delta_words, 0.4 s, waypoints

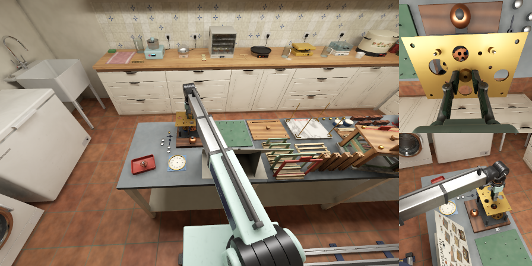R -67 729 829, 0 100 1, -100 0 -5, 28. Base. Head -2 48. Camera 900, 0 74 67, 100 0 0

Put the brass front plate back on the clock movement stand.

R right 10 down 6 near 1 tipaway 0 close 28 B500500500
